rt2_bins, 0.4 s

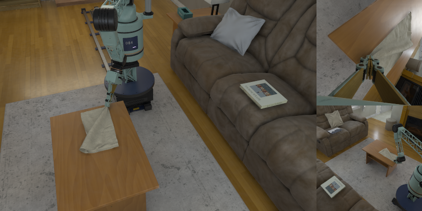R 543 -312 477, 45 -46 -77, 54 -55 64, 0. Base. Camera 1946 -478 1688, -69 28 -67, 36 93 1

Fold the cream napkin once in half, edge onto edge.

0 128 128 128 127 128 128 220 128 128 128
